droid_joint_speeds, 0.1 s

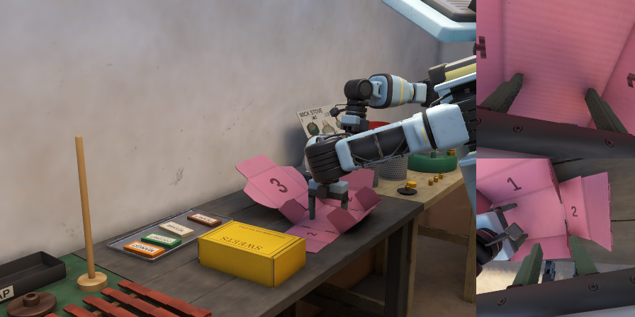R joints 100 40 -79 102 91 -85 59, 488 -142 187, -1 23 -97, 4 -97 -23, 40. L joints 89 13 -90 81 70 -82 -19, 484 22 15, 0 0 -100, -100 -3 0, 91. Torso joints 459. Base. Camera -174 1370 572, 58 -78 -24, -81 -59 -2

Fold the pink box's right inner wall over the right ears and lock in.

[0.00, 0.00, 0.00, 0.00, 0.00, 0.00, 0.00, 0.64, 0.00, 0.00, 0.00, 0.00, 0.00, 0.00, 0.00, 0.17, 0.000, 0.000, 0.000, 0.00]
